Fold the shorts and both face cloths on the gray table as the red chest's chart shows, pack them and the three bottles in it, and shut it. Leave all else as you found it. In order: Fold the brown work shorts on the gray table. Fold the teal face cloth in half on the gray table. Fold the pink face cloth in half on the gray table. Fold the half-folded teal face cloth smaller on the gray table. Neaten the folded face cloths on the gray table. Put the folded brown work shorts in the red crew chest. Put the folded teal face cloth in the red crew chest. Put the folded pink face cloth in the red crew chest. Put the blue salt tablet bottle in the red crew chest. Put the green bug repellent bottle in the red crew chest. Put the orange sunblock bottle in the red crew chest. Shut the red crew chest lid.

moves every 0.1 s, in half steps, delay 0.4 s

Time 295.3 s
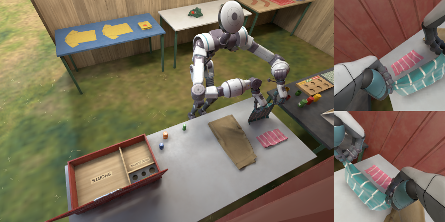C552 R693788489501600500556499417000t522552651i530570654m506566652e563755499 L740788509500600499463501593000t522449651i530430654m506430652e782770632

R475486564e496494500 L475486564e513480537
R476490562e497494498 L475488564
R476492562e498496499 L476490562
R477494561e500502500 L476496560
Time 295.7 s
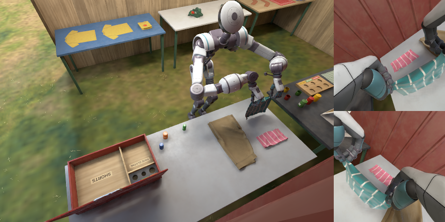C552 R687783502500600500556500417000t522552651i530570654m506566652e561755500 L735783522500600499463501593000t522449651i530430654m506430652e785768639

R477496556e502502501 L477496556
R478500552e503504499 L479500553
R481500549e504504500 L482500547
R484500544e506504501 L483500543
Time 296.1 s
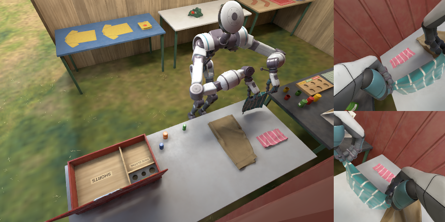C552 R683781513500600500556500417000t522552651i530570654m506566652e560754499 L730781534500600499463501593000t522449651i530430654m506430652e787765645

R485502540e506504501 L485500540
R485504535e505506498 L485504535
R488502530e507504499 L490502522502500501500
R492500523e507502499 L496500511
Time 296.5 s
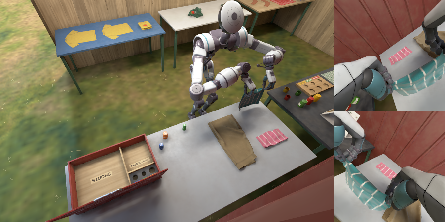C552 R678781524500600500556500417000t522552651i530570654m506566652e560755500 L726781544500600499463501593000t522449651i530430654m506430652e788762653

R497502514e504500500
hold
L500500500
hold
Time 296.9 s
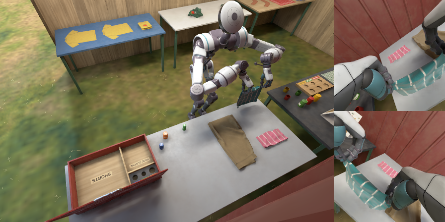C552 R675781531500600500556500417000t522552651i530570654m506566652e562756500 L724781551500600500463500593000t522449651i530430654m506430652e789760658

hold
hold
hold
hold
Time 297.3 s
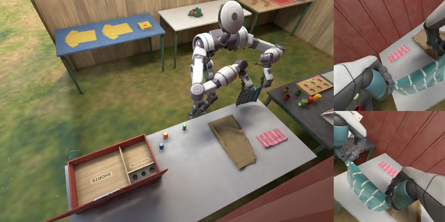C552 R675781532500600500556500417000t522552651i530570654m506566652e562756500 L724781551500600500463500593000t522449651i530430654m506430652e789760658

hold
R498500503506500501500e498490499 L498502503508500502500
R496502507513500505500e496480495 L498502508515500506500
R496502511518500508500e498468492 L496500511518500508500
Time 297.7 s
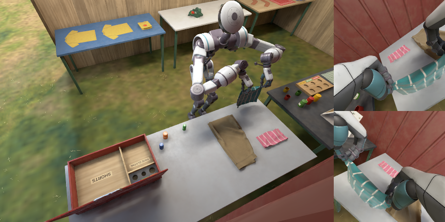C552 R675781532500600500556500417000t522552651i530570654m506566652e562756500 L724781551500600500463500593000t522449651i530430654m506430652e789760658

R494502515521500507500e497478496 L493500517520500509500
R491500520523500508500e498492499 L490502522523500508500
R489502524525500509500 L490504526523500508500
R490504526525500509500 L489504528523500508500
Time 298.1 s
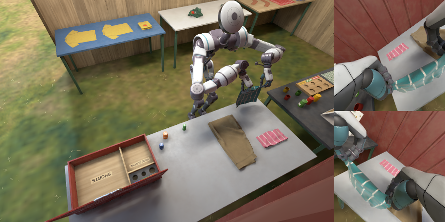C552 R675782533497600506556506417000t522552651i530570654m506566652e561754499 L723781552497600507463493593000t522449651i530430653m506430652e789760656

R490506531525500509500e499490497 L487504532525500509500
R488508534524500511500e496474495 L486506533525500509500e506486490
R486508533524500511500e495480497 L487508536525500509500e508472498
R485510535523500508500 L486510538525500509500e508476502
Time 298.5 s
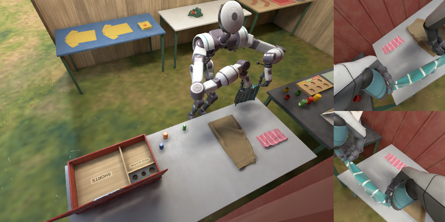C552 R672782539491597524554525420000t522552651i530570654m506566652e561752499 L721782558491597523465475590000t522449651i530430653m506430652e789760652

R485514535523500508500 L485514540522500510500e504480505
R486518533521500507500 L484518537520500509500e507478508
R489522533518500508500 L488520534518500508500e504484509
R489530528513500505500 L489528531513500505500
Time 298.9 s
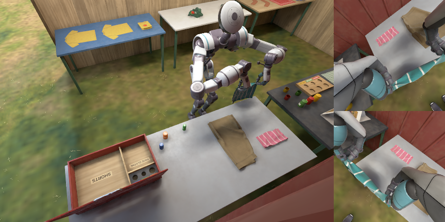C552 R669784547484591539552541426000t522552651i531570654m506566652e561750498 L717783566484591539467458584000t522449651i530430653m506430652e790756651

R492536523 L491534525
R495538513502500501500 L493538517502500501500
R498538508 L495540509
R500536500 L499538502
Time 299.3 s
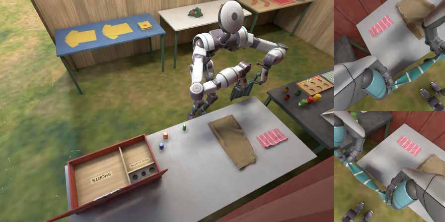C552 R667787553480584550550552431000t522552651i531570654m506566652e560753499 L715787573480584550469446579000t522449651i530430653m506430652e790754652

R499534497 L501536498
R500528496 L502530497500500500500
R502524497 L501526498
R501520498 L501518498
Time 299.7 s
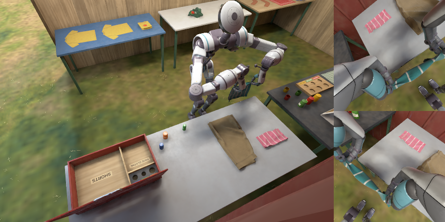C552 R666796556479583551550554432000t522552651i531570654m506566652e559759501 L713795576480583551470445578000t522449651i530430653m506430652e790756656

R501514498 L502514497
R502508492 L503510490
R506506485 L505508487
R508506482 L505506482
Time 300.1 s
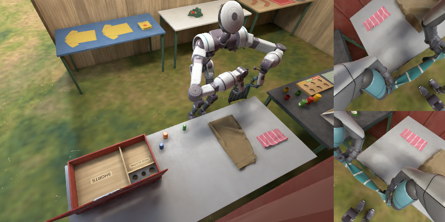C552 R666800555479583551550554432000t522552651i531570654m506566652e558761502 L714800576479583551470445578000t522449651i530430653m506430652e789758657

R509506480 L506506481
R509506480498500499500 L508506477497500498500
R508508477495500497500 L511506476495500497500
R509508475493500496500e497492498 L511508476492500498500
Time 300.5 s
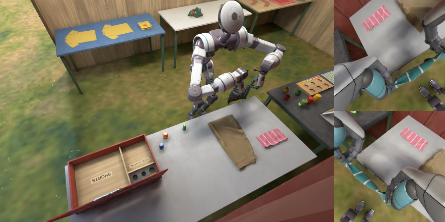C552 R667802553479583551550554432000t522552651i531570654m506566652e557762502 L715803573479583551470445578000t522449651i530430653m506430652e789759656

R510508474490500497500 L510508474492500498500
R511508472490500497500 L511508472490500497500
R512510470490500497500 L512510470491500495500
R511510467491500495500 L513510468491500495500
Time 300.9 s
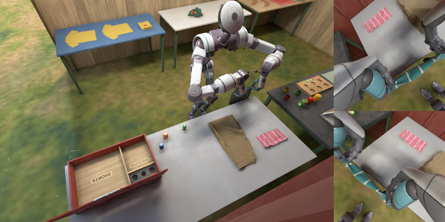C552 R669804548481585549550551431000t522552651i531570654m506566652e557762502 L717804569480585549469447579000t522449651i530430653m506430652e789761654

R512508466491500495500 L511510467490500497500
R512510466490500497500 L514510467489500496500e500500496
R514510467489502496500 L514510467489500496500e500500496
R515510465489502496500 L516510463489500496500e498502495
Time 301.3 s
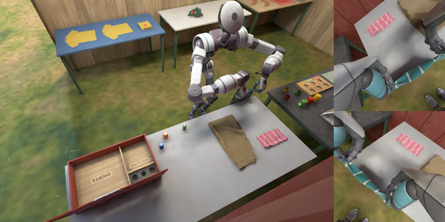C552 R672806542483589543552545427000t522552651i531570654m506566652e557761502 L719806562483588544468453582000t522449651i530430653m506430652e788762653

R514510462489500496500 L514510462489500496500
R515510460489500496500 L514510462487500495500
R514512462488500493500e500514504 L514512462487500495500
R515510460488500493500e499516506 L515510460487500495500e493522492
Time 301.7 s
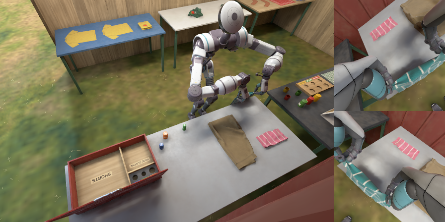C552 R674808534485592537552539424000t522552651i531570654m506566652e557761502 L722808555485592537467460585000t522449651i530430653m506430652e788763651

R514512462489500496500 L515510460489500496500e492524491
R516508459489500496500 L516510459489500496500e493516492
R516510459487500495500 L515512460489500496500
R516510459487500495500 L515512460487500495500
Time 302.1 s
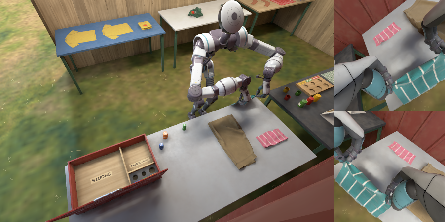C552 R678811526488595529554531422000t522552651i531570654m506566652e557763503 L725810547488595529466468588000t522449651i530430653m506430652e787765650

R515510460490500494500 L517512461487500495500
R515510460490500494500 L517510461490500494500
R515510460489500496500 L515510460490500494500
R515512460489500496500 L515510458489500496500
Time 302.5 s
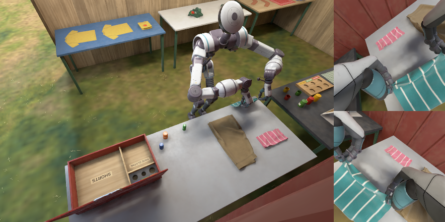C552 R681812517491597521555523419000t522552651i531570654m506566652e558763503 L729813538491597522465476591000t522449651i530430653m506430652e786768648

R515510460489500496500 L515510460489500496500
R514510462489500496500e503498499 L517508461489500496500
R514510462489500496500e503496499 L514508462489500496500
R514508462490500494500 L514510462489500496500
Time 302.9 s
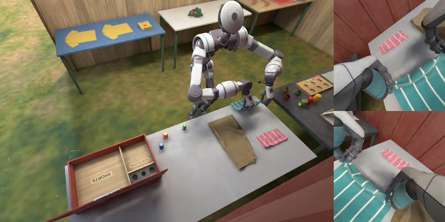C552 R685815509494599514555515418000t522552651i531570654m506566652e558764503 L732815529494599515464484592000t522449651i530430653m506430652e784771645

R514508462491500495500 L513510464490500497500
R513510464491500495500 L515510465490500497500
R514508467491500495500 L515508465490500497500
R513508468492500498500 L513508468493500496500
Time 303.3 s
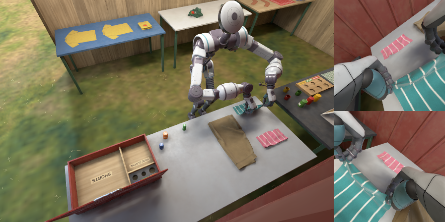C552 R687816501496600508556508417000t522552651i531570654m506566652e559764503 L735816522497600508464491593000t522449651i530429653m506430652e783772644

R513508468494500499500 L513506468495500497500
R511508467e508496498 L512506470e496502482
R512508470e506494497 L512508470e496500482
R511504472 L511506472e496502482
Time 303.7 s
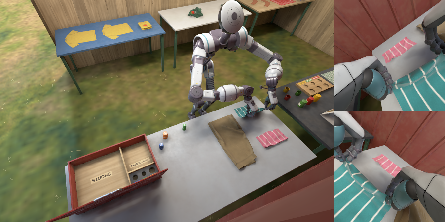C552 R691818493499600502556502417000t522552651i531570654m506566652e560765503 L738818514499600502464498593000t522448651i530429653m506430652e782775641

R509506475 L510506474
R508504477 L508504477
R509502480 L507504479498500499500
R506504481 L506504481
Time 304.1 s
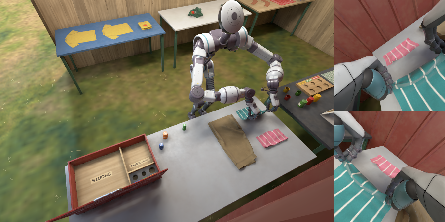C552 R693820487499600500556501417000t522552651i531570654m506566652e562765503 L741820507500600501464499593000t522448651i530429653m506430652e781776637

R505504482 L506504485
L505502491
R502500497 L502500497
hold
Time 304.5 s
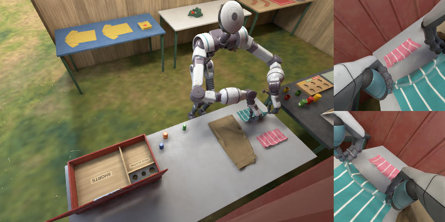C552 R695820482500600500556500417000t522552651i531570654m506566652e563765502 L743821503500600500464500593000t522448651i530429653m506430652e780777634

hold
hold
hold
hold
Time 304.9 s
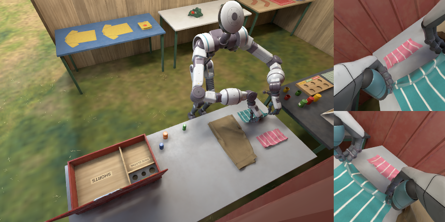C552 R695821481500600500556500417000t522552651i531570654m506566652e564765502 L743821502500600500464500593000t522448651i530429653m506430652e779777633

R499498506504500500500 L499498506505500503500
R496498511510500503500 L496498511510500503500
R493498517513500505500 L493496517511500504500
R491498520513500505500 L491500520513500505500
R491500525513500505500e502492497 L491500525515500506500
R490502526515500506500 L489502528515500506500
R489504528517500507500 L488504530515500506500
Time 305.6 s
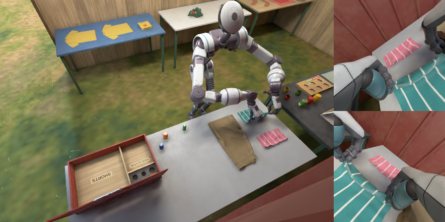C552 R695821483498600504556504417000t522552651i531570654m506566652e564765502 L743821503498600504464496593000t522448651i530429653m506430652e779776632

R488506530517500507500 L488506530517500507500
R488510530515500506500 L489510528517500507500
R488514530515500506500 L489512528515500506500e502494497
R490516526515500506500 L490514526515500506500e501494498
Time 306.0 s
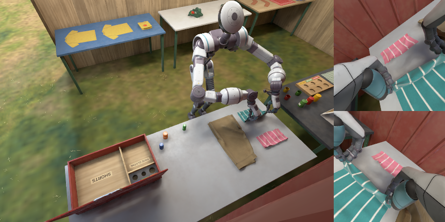C552 R693821488495599514555515418000t522552651i531570654m506566652e564764502 L740821509495599514464485592000t522449651i530429653m506430652e780776632

R491516525513500505500 L491514525513500505500
R493516521511500504500 L490518522511500504500
R491520520510500503500 L491520520510500503500
R494516515505500503500 L494516515
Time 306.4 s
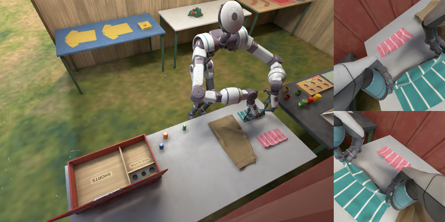C552 R690823495490596524554526420000t522552651i531570654m506566652e564765502 L738823516490597524465474590000t522449651i530430653m506430652e780775632

R495512513 L496512511503500502500
R498512508 L498512508
R499514502 L499514502500500500500
R501518498495500497500 L501518498493500496500
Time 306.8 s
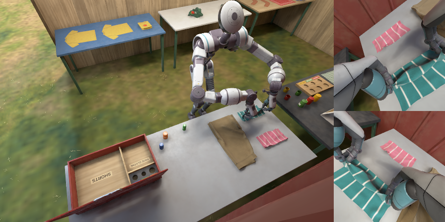C552 R688826499488594532554533422000t522552651i531570654m506566652e564767503 L736826520487594531466466588000t522449651i530430653m506430652e780776632

R500518500489500496500 L501520498487500495500
R498520503482500492500e486508504 L499520502482500492500
R498518503477500492500 L497518505477500492500
R498516503477500492500 L497516505477500492500
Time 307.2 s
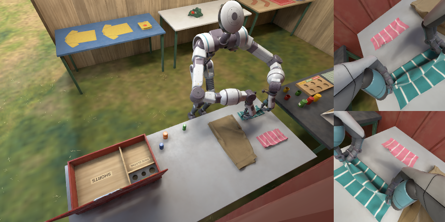C552 R688829501487594532553533422000t522552651i531570654m506566652e563769504 L735829521487594532466466588000t522449651i530430653m506430652e780777634

R501512503480500491500 L501512503479500493500
R502508501488500493500 L499508502487500495500
R499506502
hold
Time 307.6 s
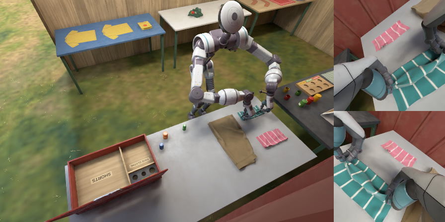C552 R688833500491597521555522419000t522552651i531570654m506566652e561770504 L735833521492597521465477591000t522449651i530430653m506430652e780778639

hold
hold
hold
hold
